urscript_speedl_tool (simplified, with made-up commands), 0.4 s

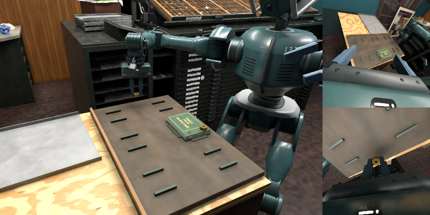R -96 385 858, -1 100 -1, -98 -1 -20, 21. L 320 154 508, -89 42 15, 10 -13 99, 110. Base. Camera 490, 1 47 89, 100 -2 0

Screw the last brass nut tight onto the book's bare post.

right: speedl(in_tool([0.145, -0.067, -0.014, 0.00, 0.01, -1.69]), a=5)
right: rq_move(221)
left: speedl(in_tool([0.000, 0.000, 0.000, 0.00, 0.00, 0.00]), a=5)
left: rq_move(0)
set_base([0.000, 0.000, 0.000])
